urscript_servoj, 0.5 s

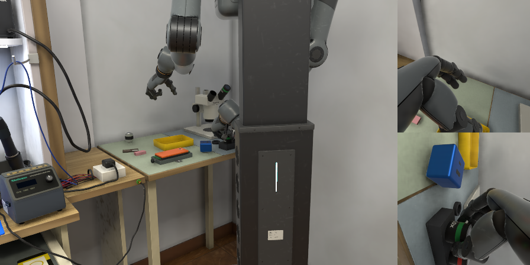R joints 7 -2 -93 48 -58 -66 63, 305 108 812, 56 -49 -67, 66 76 0, 29, tips 16 22 123, 25 69 125, 6 67 124, -13 41 61. L joints -45 10 -7 123 -22 -40 103, 360 371 994, 57 -32 -76, -30 -94 17, 74, tips 17 -2 124, 28 -92 125, 6 -92 125, -13 -40 67. Torso joints 893. Base. Camera -1078 252 1178, 97 -2 -24, -2 -100 -2
servoj([0.1265, -0.0397, -1.6251, 0.8389, -1.0161, -1.1551, 1.1006]) # right
rq_move(177) # right
set_thumb([0.016, 0.022, 0.123]) # right
set_index([0.025, 0.069, 0.125]) # right
set_middle([0.006, 0.067, 0.124]) # right
set_ring([-0.013, 0.041, 0.061]) # right
servoj([-0.7894, 0.1662, -0.1248, 2.1552, -0.3803, -0.6944, 1.7974]) # left
rq_move(60) # left
set_thumb([0.017, -0.002, 0.124]) # left
set_index([0.028, -0.092, 0.125]) # left
set_middle([0.006, -0.092, 0.125]) # left
set_ring([-0.013, -0.040, 0.067]) # left
set_torso([0.893])
set_base([0.000, 0.000, 0.0000])

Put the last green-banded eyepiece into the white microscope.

servoj([0.1277, 0.0659, -1.5893, 1.0897, -1.0402, -1.2237, 0.9949]) # right
rq_move(216) # right
set_thumb([0.019, 0.042, 0.119]) # right
set_index([0.025, 0.057, 0.122]) # right
set_middle([0.006, 0.057, 0.120]) # right
set_ring([-0.013, 0.042, 0.057]) # right
servoj([-0.7879, 0.1667, -0.1248, 2.1544, -0.3794, -0.6952, 1.7972]) # left
set_middle([0.006, -0.091, 0.125]) # left
set_base([0.000, 0.000, -0.0001])
